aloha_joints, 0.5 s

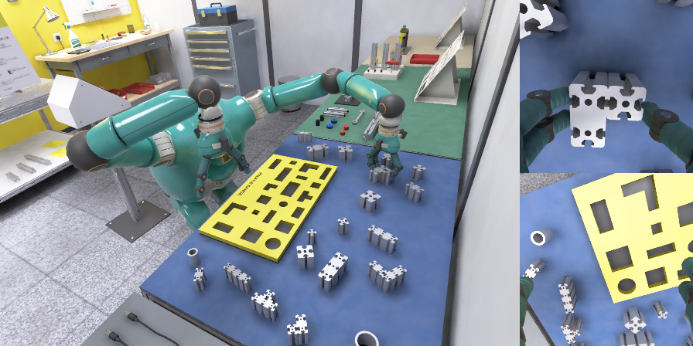R joints 159 81 -88 104 -57 105 149, 457 -220 210, 0 0 -100, 0 100 0, 126, tips 0 -75 146, 12 74 147, -12 74 147. L joints 137 66 -99 67 -70 87 10, 651 289 40, 0 1 -100, 96 -30 0, 56, tips 0 37 145, 12 -36 147, -12 -36 147. Torso joints 258. Base. Camera 1031 -585 655, -64 55 -55, 70 71 -11
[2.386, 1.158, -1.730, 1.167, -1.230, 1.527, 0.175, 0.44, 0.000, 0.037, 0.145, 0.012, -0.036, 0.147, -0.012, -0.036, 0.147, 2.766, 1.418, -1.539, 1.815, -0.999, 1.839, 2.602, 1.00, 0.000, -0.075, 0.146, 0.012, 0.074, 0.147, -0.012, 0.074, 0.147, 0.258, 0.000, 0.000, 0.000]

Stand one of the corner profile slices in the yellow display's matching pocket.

[2.461, 1.224, -1.716, 1.312, -1.221, 1.580, 0.337, 0.32, 0.000, 0.020, 0.142, 0.012, -0.024, 0.145, -0.012, -0.024, 0.145, 2.767, 1.418, -1.539, 1.815, -0.999, 1.839, 2.602, 1.00, 0.000, -0.075, 0.146, 0.012, 0.074, 0.147, -0.012, 0.074, 0.147, 0.258, 0.000, 0.000, 0.000]
